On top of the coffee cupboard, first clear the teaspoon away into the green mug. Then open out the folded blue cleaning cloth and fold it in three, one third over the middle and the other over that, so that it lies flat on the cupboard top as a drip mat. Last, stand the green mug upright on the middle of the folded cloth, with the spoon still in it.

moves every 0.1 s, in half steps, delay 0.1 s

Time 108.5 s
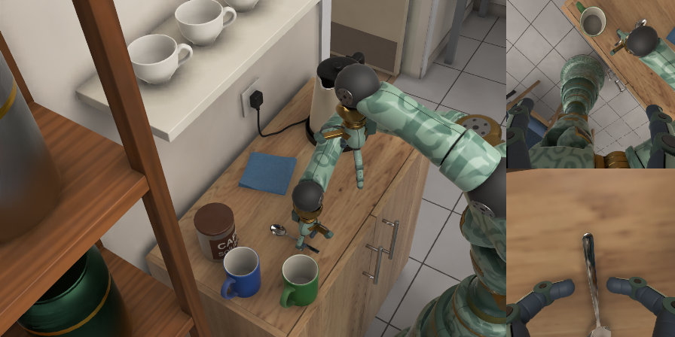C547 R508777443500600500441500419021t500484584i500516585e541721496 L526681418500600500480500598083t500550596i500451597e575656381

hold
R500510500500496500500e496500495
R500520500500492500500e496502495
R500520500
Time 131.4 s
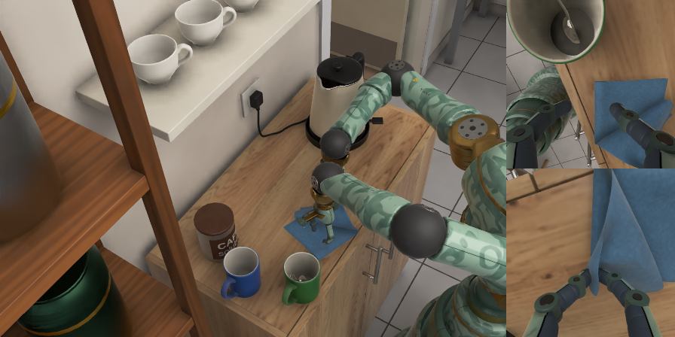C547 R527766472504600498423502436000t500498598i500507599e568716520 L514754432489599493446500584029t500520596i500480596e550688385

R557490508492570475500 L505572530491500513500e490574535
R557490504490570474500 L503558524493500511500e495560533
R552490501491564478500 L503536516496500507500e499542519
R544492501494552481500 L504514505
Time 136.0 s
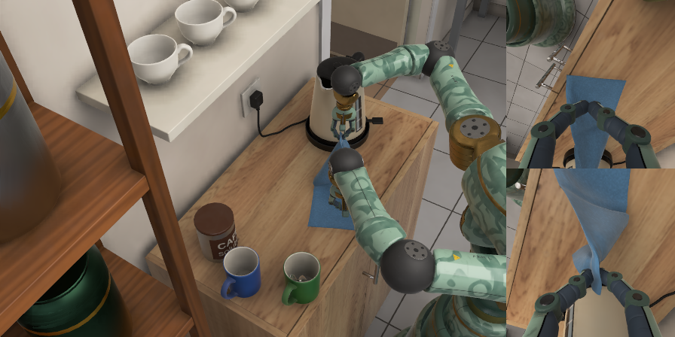C547 R532743499500600500400500510000t500498598i500507599e589709525 L527743443502598518400500510000t500502596i500495597e546697375

L502500499t500495498
Li500507497
Li500507497
Lt500496498
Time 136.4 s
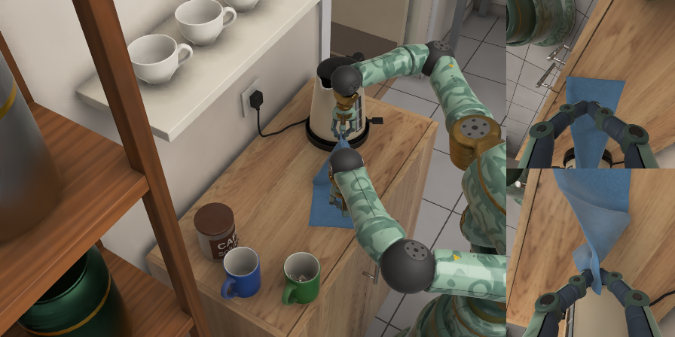C547 R532743499500600500400500510000t500498598i500507599e589709525 L527743443502598518400500510000t500502596i500494597e546698375

hold
hold
Li500506497
Lt500497498
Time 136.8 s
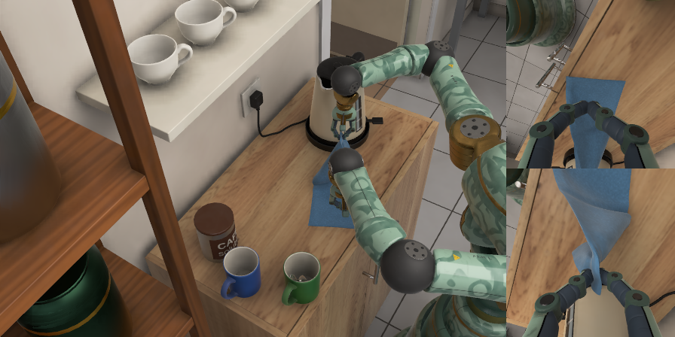C547 R532743499500600500400500510000t500498598i500507599e589709525 L527743443502598518400500510000t500502596i500494597e546698375

hold
L504500499
L509516508504502501500t500500499i500503498
L518534520510502499500t500508500i500496500
L526552532516504497500t500513500i500491500
L531568539520506496500i500491500
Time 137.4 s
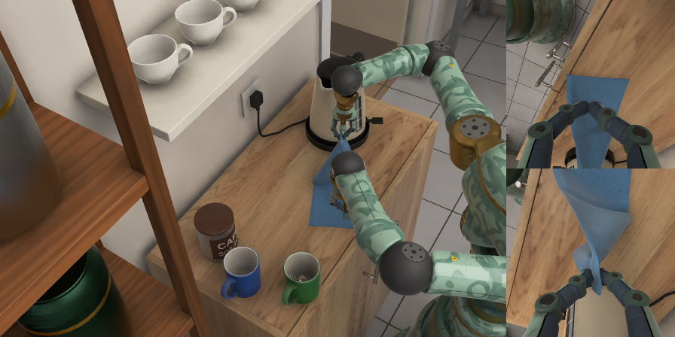C547 R532743499500600500400500510000t500498598i500507599e589709525 L529747445502598521401500511000t500504596i500494596e546700376

L533574540520506498500
L533572540520504498500i500497500
L527570536516504497500
L519570528512504498500
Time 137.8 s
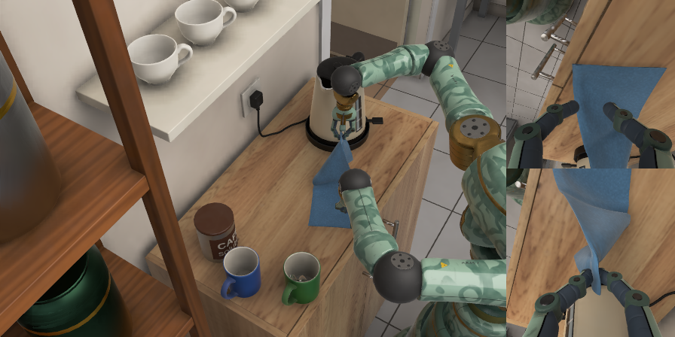C547 R532743499500600500400500510000t500498598i500507599e589709525 L535762455505593535401500515018t500515596i500486596e545711378

L512564519t500499500
L507556510
L503540503
L502522499
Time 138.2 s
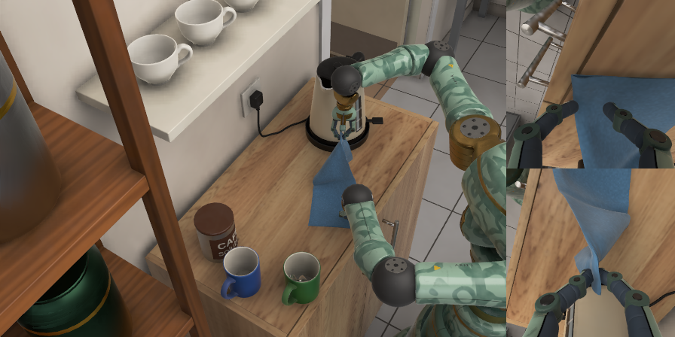C547 R532743499500600500400500510000t500498598i500507599e589709525 L538778460507591540401500517018t500515596i500486596e546722383

hold
R502498499 Li500501500
L502504499t500495499i500508498
Lt500490496i500515494
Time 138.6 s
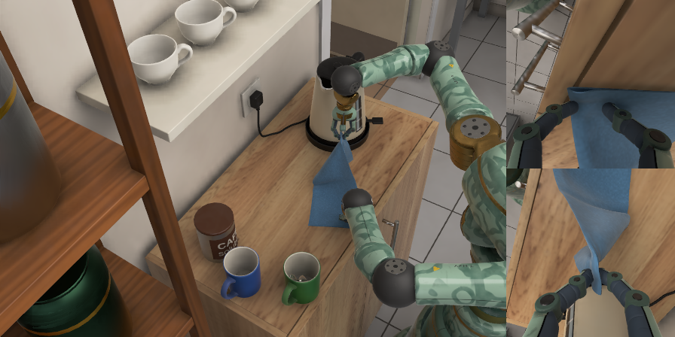C547 R532743499500600500400500510000t500498598i500507599e589709525 L538779460506591540401500517017t500514596i500486596e546723383

Lt500487495i500519492
Lt500492498i500511496
Lt500497500i500503500
Lt500499501i500501501
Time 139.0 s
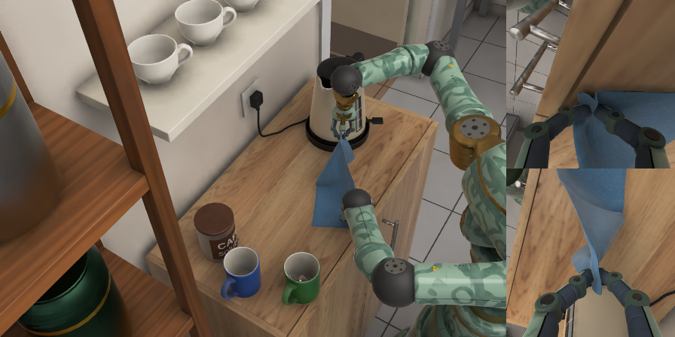C547 R532743499500600500400500510000t500498598i500507599e589709525 L538780460506591540401500517000t500507593i500496593e546723383

L503500497i500500501
Lt500500501i500499501
hold
Lt500501501i500498501
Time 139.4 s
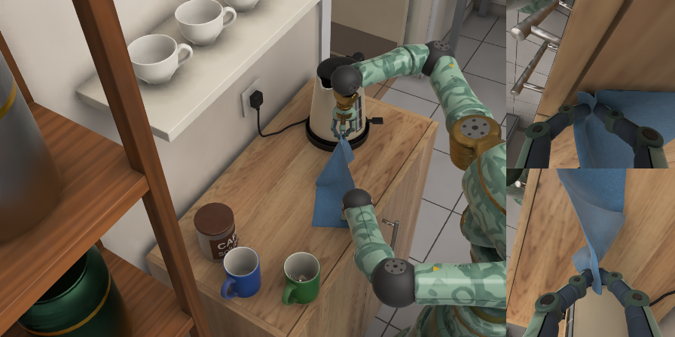C547 R532743499500600500400500510000t500498598i500507599e589709525 L538779460506591540401500517002t500507595i500495594e546723383

Li500497501
Lt500498500i500503500
Lt500493498i500510496
Lt500490495i500514492
Lt500489495i500515492
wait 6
L503496497
L503486497e499486502
L500468494t500489495
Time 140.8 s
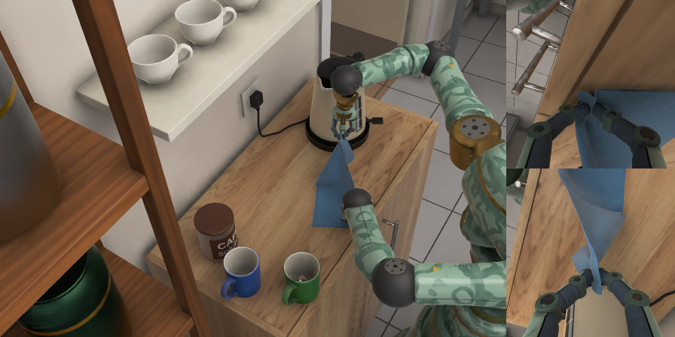C547 R532743499500600500400500510000t500498598i500507599e589709525 L538779460507591540401500517000t500506595i500495595e546723383

L497452490498498501500
L493440483496496501500i500516491
L489430476492496500500
L485424471488494502500t500489494
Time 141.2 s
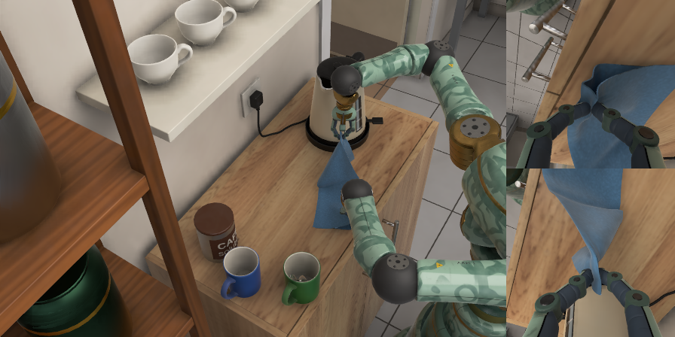C547 R532743499500600500400500510000t500498598i500507599e589709525 L536766457505593537401500514000t500506595i500495595e545713380

L482422468486494502500
L480424462484494503500
L477428457482496503500
L477438457482498501500
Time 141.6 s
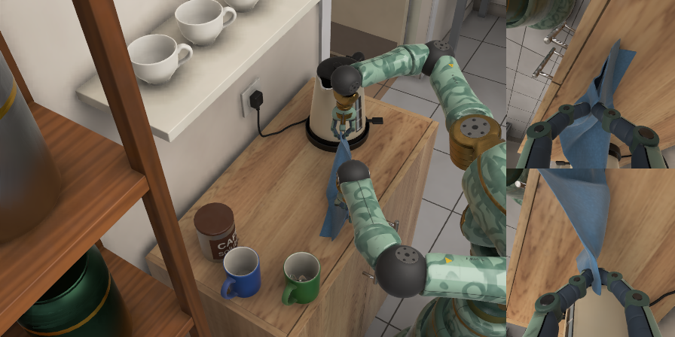C547 R532743499500600500400500510000t500498598i500507599e589709525 L531750449502597525401500510000t500506595i500495595e546702377

L478450463484500501500
L486468475490500501500
L497484489496500501500
hold
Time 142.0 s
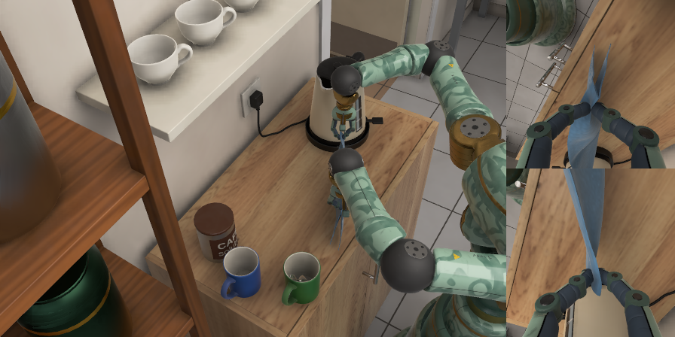C547 R532743499500600500400500510000t500498598i500507599e589709525 L527743443502598517400500510000t500506595i500495595e547697375

hold
hold
hold
hold
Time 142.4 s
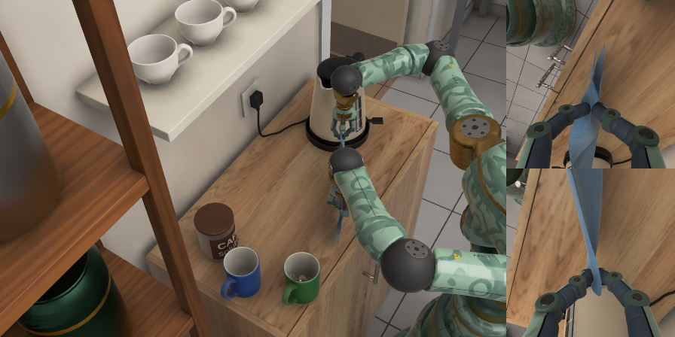C547 R532743499500600500400500510000t500498598i500507599e589709525 L527743443502598517400500510000t500506595i500495595e547697375

L502500499
hold
L501500498
hold
hold
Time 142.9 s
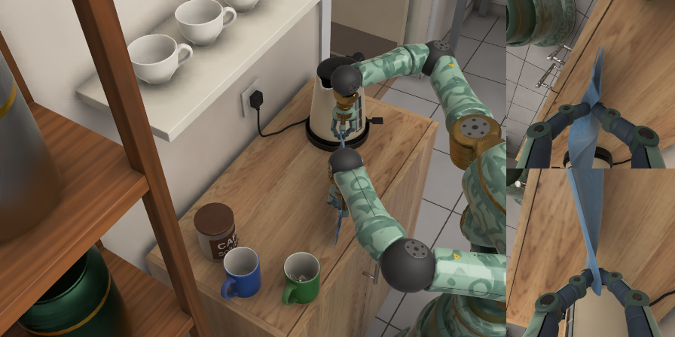C547 R532743499500600500400500510000t500498598i500507599e589709525 L527743443502598517401500510000t500506595i500495595e547697376

hold
hold
R494518500 L496518499
R484540501 L484540501501500504500
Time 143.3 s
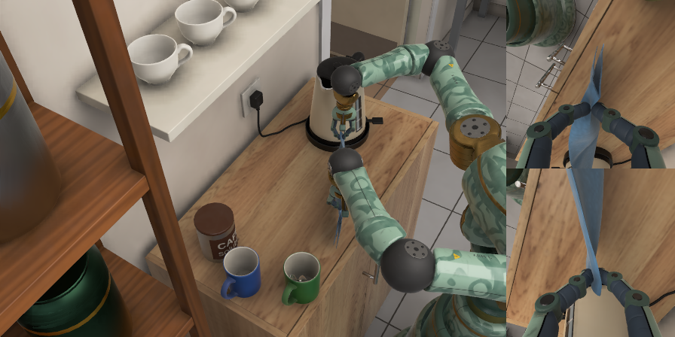C547 R532745499500600500400500510000t500498598i500507599e589709525 L527745443502598517400500510000t500506595i500495595e546698376

R469556501 L471556502501500516500
R459564502 L461566503502500529500
R451568504 L457570503504500543500
R449566505 L453568504505498551500
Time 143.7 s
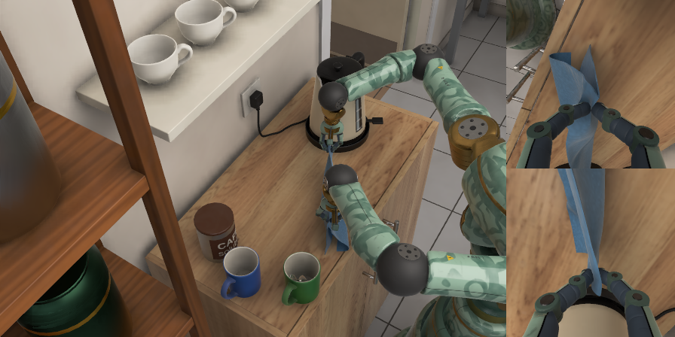C547 R523759500500600500400500510000t500498598i500507599e581711524 L518759444482597519403480510000t500506595i500495595e545703377

R449562505502500501500 L453562504502498549500
R449558505508500500500 L454558506498498542500
R451550502515500500500 L454550506492494528500
R454542501518500499500 L456542505486492515500
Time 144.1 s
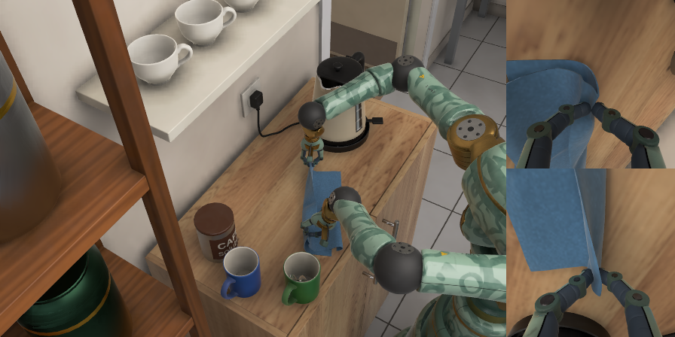C547 R512771501501600504400500510000t500498598i500507599e572715522 L508771445455588518412453509000t500506595i500495595e545707381

R463532501518500499500 L464532505484492509500e508548539
R473522500516500499500 L474522504487492504500e508548533
R487510498510500499500e475504487 L487510500e506528521
R498500499 L499502498498498501500
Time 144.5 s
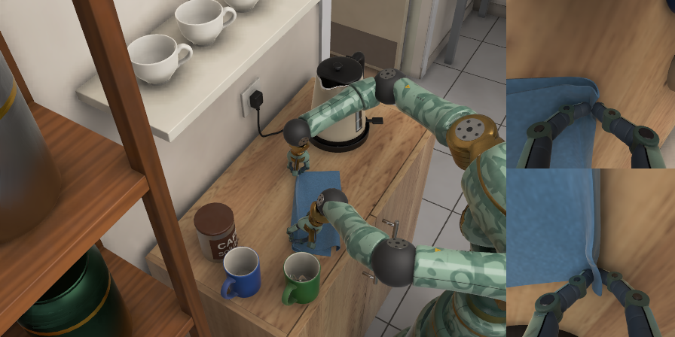C547 R504778501502599517400500510000t500498598i500507599e562720516 L500777446450587505414450508000t500506595i500495595e546717390

hold
hold
L490498501502506508500
L476500503503510518500
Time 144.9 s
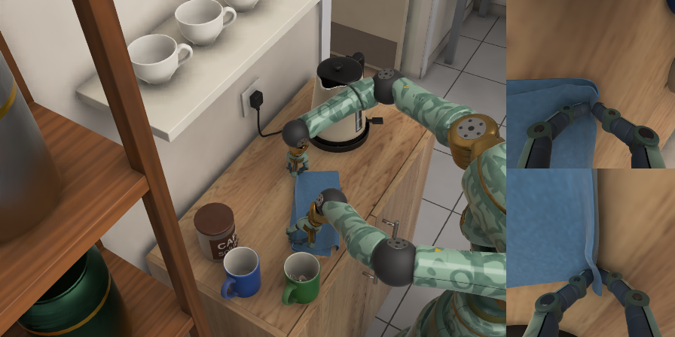C547 R504777501502599517400500510000t500498598i500507599e561720516 L499778446448585506415448510000t500506595i500495595e546717390

L470500505504512522500e502520499
L474500504506512519500e501526496
L485500500503508511500e501518498
L498498499e502510499
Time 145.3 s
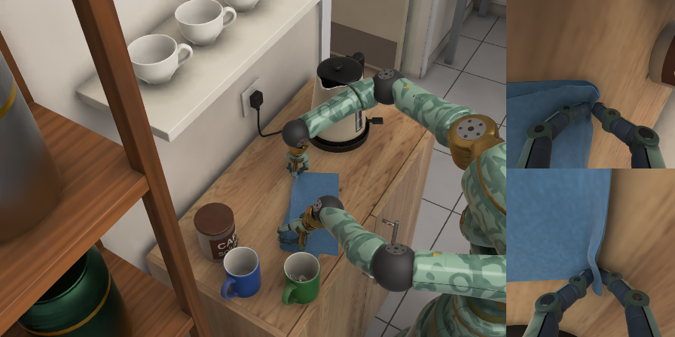C547 R504777501502599517400500510000t500498598i500507599e561720516 L493778447439578513423438514000t500506595i500495595e547720389

Le501504504
hold
hold
hold
Rt500510493i500480488 L502496499t500493497i500510495
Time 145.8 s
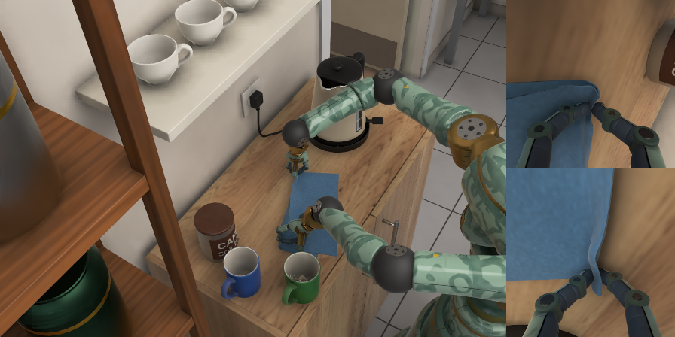C547 R504777501502599517400500510000t500498598i500507599e561720516 L493778447438578513424437514000t500506595i500495595e547721389

Rt500498497i500495495 L502494499t500502500i500500499
R502496499t500489499i500506498 L503492497t500508501i500492501
Rt500488500i500508499 L503492497t500509501i500490502
Rt500489501i500508500 L503492497
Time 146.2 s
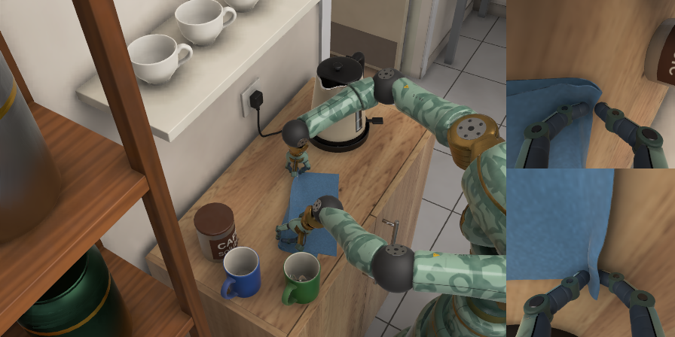C547 R504777502502599517400500510006t500492596i500508597e561720516 L493777447438578513424437515007t500510596i500492595e547721389

R504496499t500496500i500504500 Lt500502500i500496501
R503492497 L502492499
R501480498 L502478499
R502466499500496500500 L503466497498504499500
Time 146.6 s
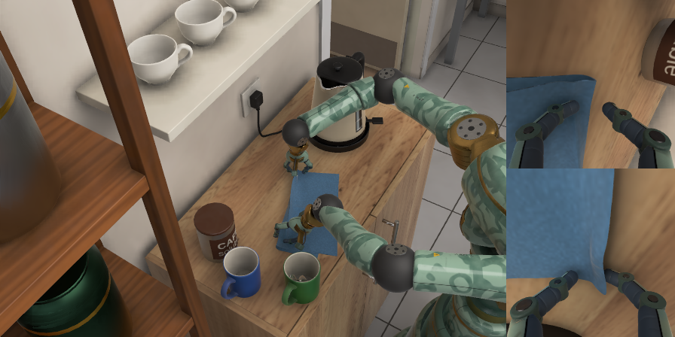C547 R504776501502599517400500510018t500485596i500514597e562720516 L493775448438578513424437514017t500514596i500486597e546720389

R513458496498476499500 L517464493488522495500
R527462494495454497500 L534470490479542492500
R538482493494438495500 L548486487472556490500
R544502493494428495500 L555502488467564487500
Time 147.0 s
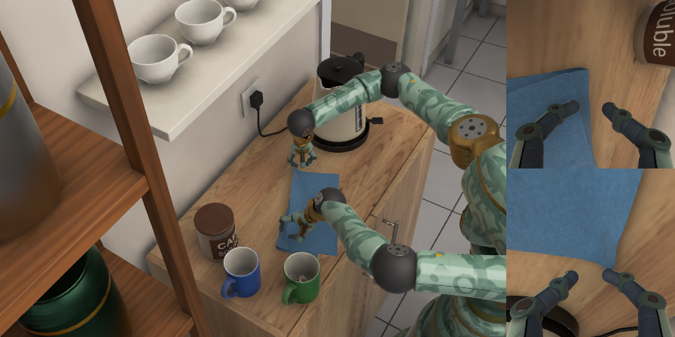C547 R508769501500599515401502486018t500485596i500514597e565717518 L497769446445582517427443538017t500514596i500486597e545714385

R548510492492424494500 L557508487465566488500
R548510492492422494500 L557510487465566488500
R548510492492422494500 L557510487465566488500
R548512492494422493500 L556510485464566486500
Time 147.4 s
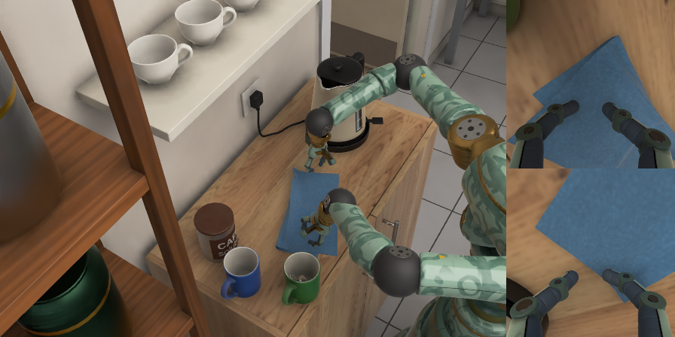C547 R518771499497600508425503434018t500485596i500514597e574715522 L510771444463591517452466581017t500514596i500486597e545710381

R550512491494424493500 L556510485464566486500
R548510492492426494500 L555510488467566487500
R539508492493436496500 L547508490472556490500
R530506495495450497500 L538506493479542492500
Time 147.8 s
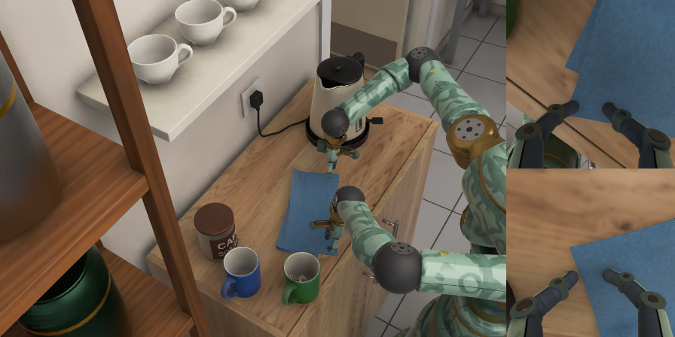C547 R528774498499600501477501403018t500485596i500514597e583712525 L522774441480598505500495600017t500514596i500486597e545708382

R518502497498472499500 L522504496488524495500
hold
hold
hold
R501510496500502500500 L502510499
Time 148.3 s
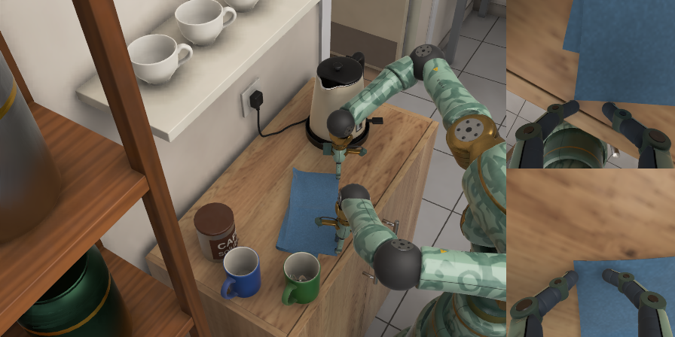C547 R530775498500600500490500401018t500485596i500514597e584711525 L525775441483598502510500599017t500514596i500486597e545708383

R502522493500506500500 L501520502
R503522495 L501522502
R502516499 L502516501
R502508499 L502508499
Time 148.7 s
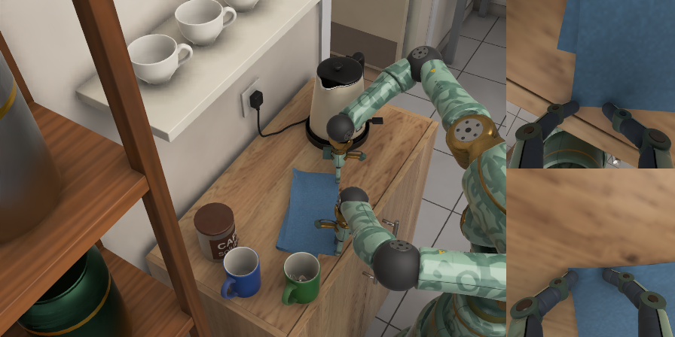C547 R530779497500600500487500401018t500485596i500514597e582712525 L525779441483598502510500599017t500514596i500486597e545710384

hold
hold
R501504498t500505500i500496501 L502504499t500496501i500504501
R501504496 L502504501
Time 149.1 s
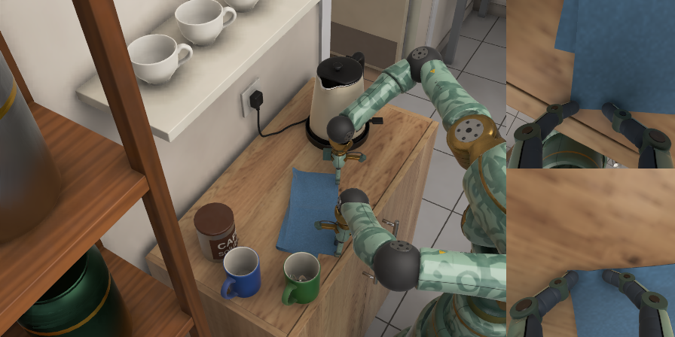C547 R530779497500600500487499401016t500486596i500513596e582712524 L525779441482598502510500599016t500514596i500487596e545711384

R502504493 L503504503t500496500
R502504493t500504500i500496500 L501504504t500495500i500505500
R502504493t500504501i500497501 L501504504t500495500i500505500
R502504493t500504500i500497501 L503504503t500495500
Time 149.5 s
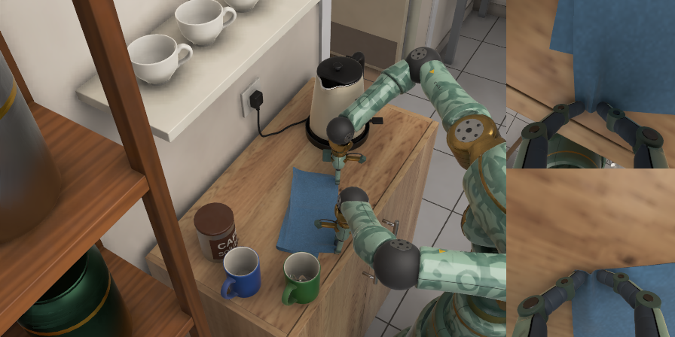C547 R530779496500600500487500401006t500492596i500509596e581712524 L525779443483598502510500599005t500508596i500492596e545711385

R502504493t500505500i500497501 L503504503t500495500i500504500
R502506493t500505500i500496501 Lt500495500i500504500
Rt500504500i500497501 L502504499
Rt500499500i500496501 L502506499t500501500i500505500
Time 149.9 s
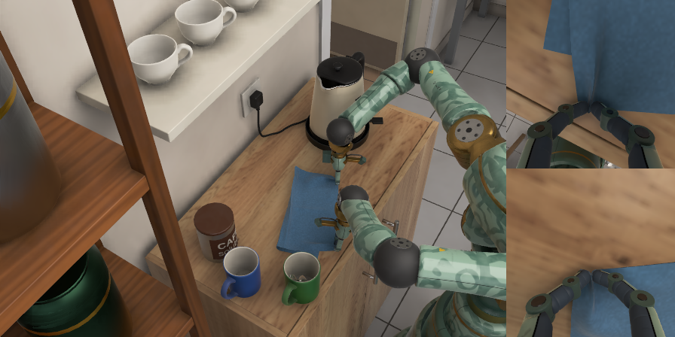C547 R530779495499600500487500401000t500495597i500506596e581713524 L525779444482598502510500599000t500505597i500494597e546711386

Rt500503499i500498499 Lt500495498i500507497
Rt500509496i500490495 Lt500490495i500514493
Rt500514493i500484491 Lt500485492i500520488
R502504499t500516492i500481489 L501504498
R498492501t500515492 L497492497
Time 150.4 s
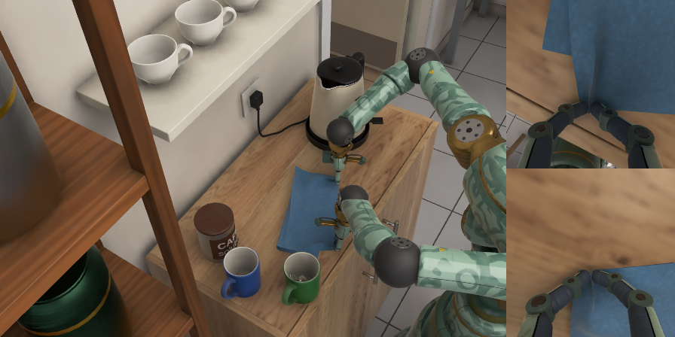C547 R530779495500600500487500401000t500495596i500505596e581713524 L525779444482598502510500599000t500505596i500494596e546712386

R494480502 L493480496
R492472502 L491470497t500487493i500518490
R492470502 L493470496t500491496i500512494
R496480501 L497480497t500493497i500510496
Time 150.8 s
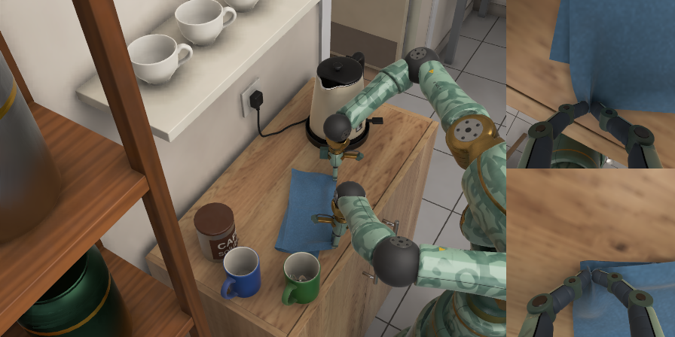C547 R528775496500600500487500401000t500495596i500505596e581712524 L523774443483598502510500599000t500505596i500494597e545709385

hold
hold
hold
R507472504500498500500 L511474503502498501500
R513444509502494499500e521496506 L523446506506494500500
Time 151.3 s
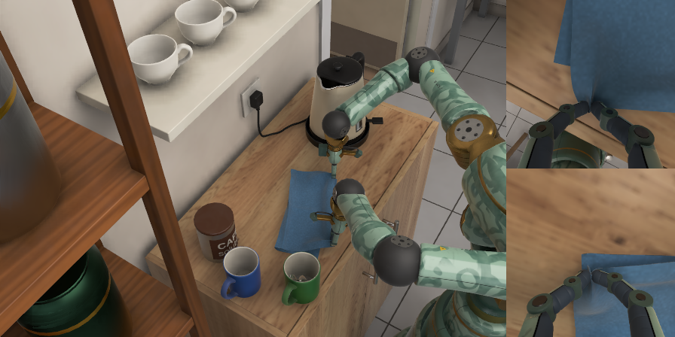C547 R528773496500600500487500401000t500495596i500505596e582711525 L523773443483598502510500600000t500505597i500494597e546707385

R518422511500492500500e513502502 L532422509510492499500e505450488
R519408513500490500500e530492503 L537406512513490500500
R520400517500490500500e525486501 L540400515513490500500
R522400516500490500500 L540400515512490498500
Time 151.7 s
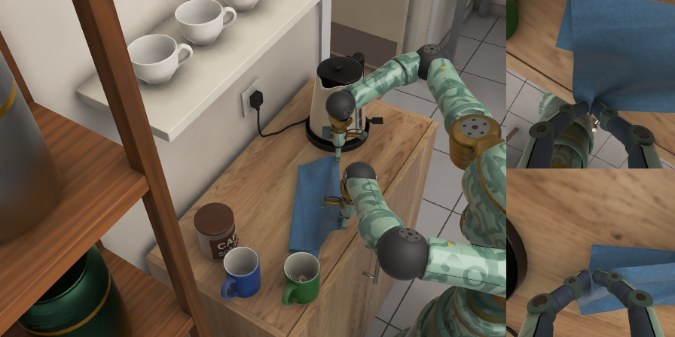C547 R531755499500600500493500400000t500495596i500505596e589709526 L529755446482598509503492600000t500505597i500495597e547695382

R519400515500490500500 L539400513512490498500
R519400515500490500500 L539398513513490500500
R521402515500490500500 L540400515513490500500
R517406516500490500500 L536406514513490500500
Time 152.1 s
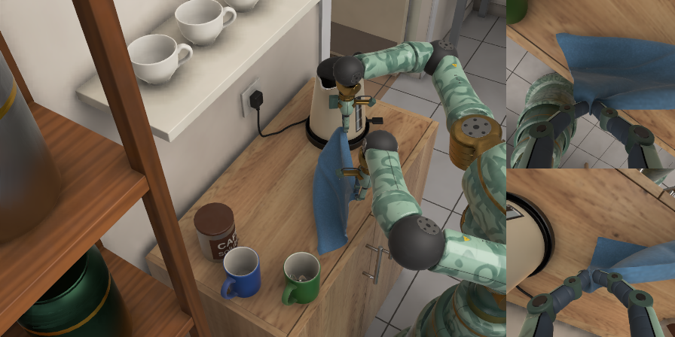C547 R534736502500600500500500400000t500495596i500505596e591709526 L536736450481597516497484599000t500505597i500495597e550687380

R499432511502490499500e474490495 L515434508510490499500
R479460506502492499500e471482494 L490464503508492500500
R468478504500494500500e469482493 L478480503506494500500
R451508498e455502491 L458508500505496503500
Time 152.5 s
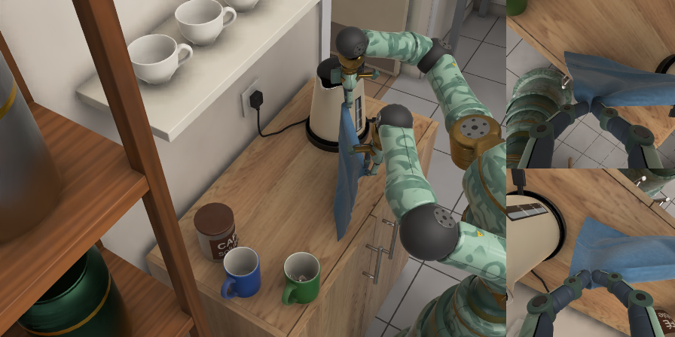C547 R533721505501600500508500400000t500495596i500505596e585705525 L539721452480595522489475596000t500505597i500495597e553681380

R436542494 L438544494501498504500
R426564491 L426566491500498506500
R424572490 L426572491499498511500
R426574491 L428574490498498515500
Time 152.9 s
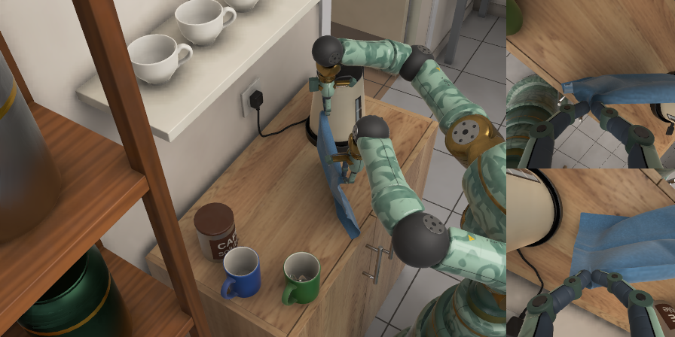C547 R518731504501600500509500400000t500495596i500505596e572714521 L524731451476594523488474596000t500505597i500495597e549689380

R431574492501500502500 L430576490498496515500
R433572491501500504500 L433574491501494516500
R433570491500500506500 L434572491505494517500
R435568492499500511500 L436568490507494517500
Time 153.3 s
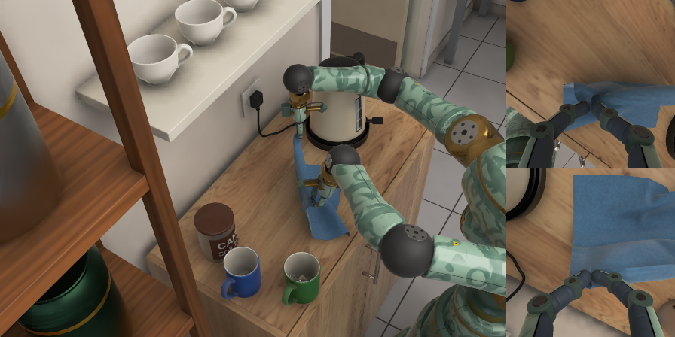C547 R504746502500600500509500400000t500495596i500505596e563722516 L510746450466592521488474596000t500505597i500495597e547697382

R439566491500500513500 L439566491510494518500
R441564493501500516500 L441564493514494519500
R441562493499500519500 L441564491516494518500
R441560493499500519500 L443564490516492518500
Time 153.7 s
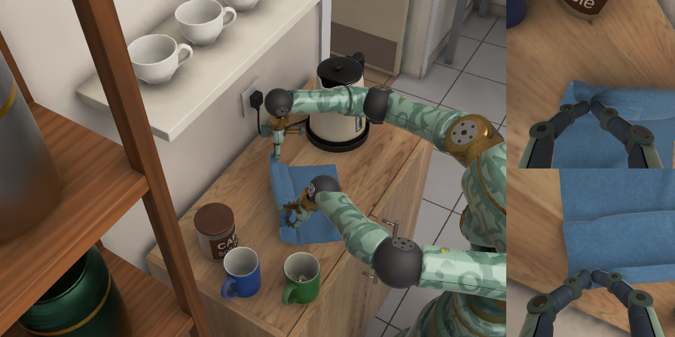C547 R487763501489599499509500400000t500495596i500505596e554731508 L494762448452583527488463592000t500505597i500495597e545711383

R443560492499500519500 L443562492517492520500
R452552494498500515500 L452552492514494519500
R463540495500500513500 L462542493512496513500
R478522496500500508500 L480524496
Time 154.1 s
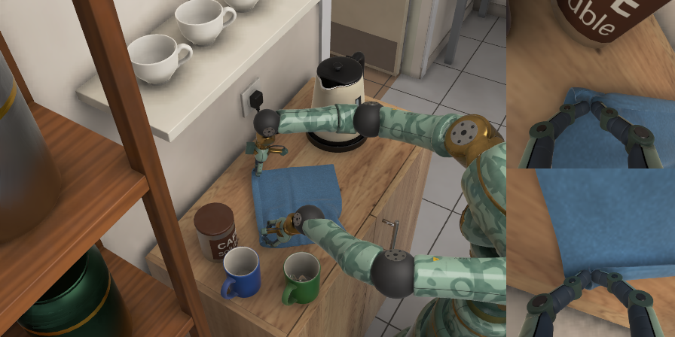C547 R475775499477597498509500400000t500495596i500505596e548736501 L481775447440573533490452587000t500505597i500495597e547723387

R495506497 L495506497503498503500
L503498497
hold
hold
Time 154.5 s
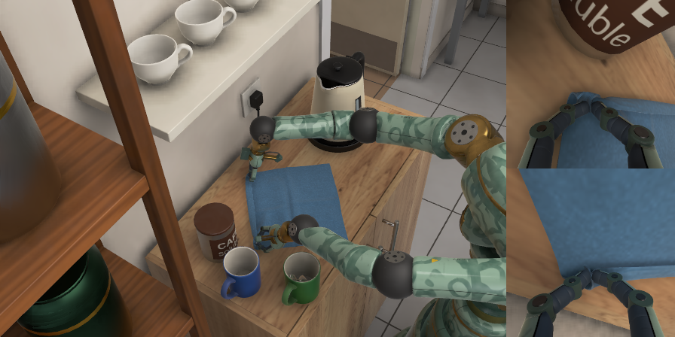C547 R473777499474597498509500400000t500495596i500505596e548736500 L479777446438571534490450586000t500505597i500495597e547725388

hold
L506496498
L507494496
R504496499
hold
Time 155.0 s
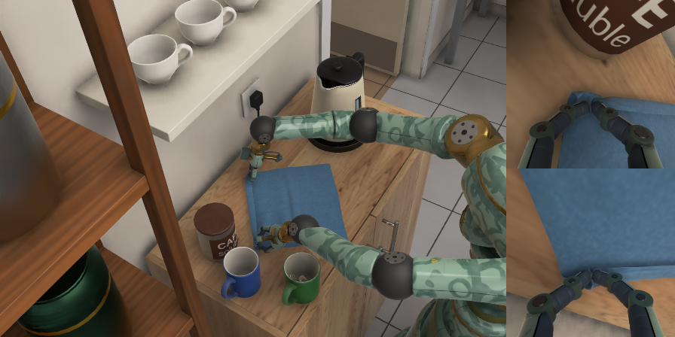C547 R473777499475597498509500400000t500495596i500505596e548736500 L479777446438571534490450586000t500505597i500495597e547724388

hold
R511482501501500496500 L513484500496506501500
R520468504501502489500 L522470504492510500500
R539464505502502485500 L540464507486514496500
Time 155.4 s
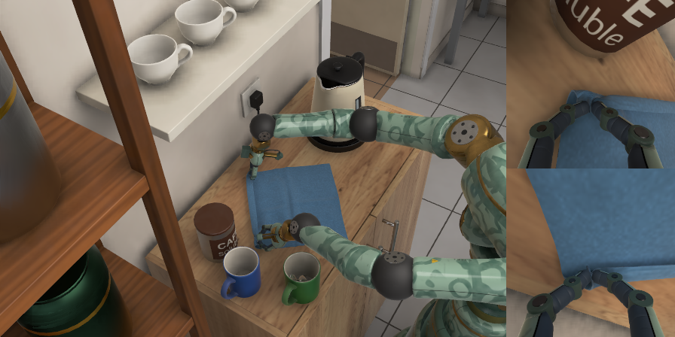C547 R475774500478598498508500400000t500495596i500505596e548734501 L481774447439572534493452588000t500505597i500495597e546721386

R557468508501500481500 L557466508479516492500
R569480508500500479500 L569478508474516491500e498456499
R573494507502500479500 L575492507472514490500e500462508
R568508504502500480500 L571508506472510492500
